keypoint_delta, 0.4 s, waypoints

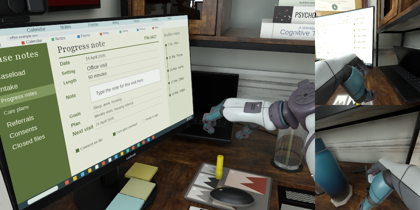R 725 360 698, -60 78 17, 28 0 96, 119, tips 21 -14 152, 30 130 154, 6 130 155. L 196 349 748, -16 79 60, 94 31 -15, 60, tips 21 -17 153, 30 -97 155, 6 -97 155. Camera 490, 0 35 94, 100 -1 0

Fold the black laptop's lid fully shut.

R500500500 L524474603483502509502432556t500507500i500491500m500491500
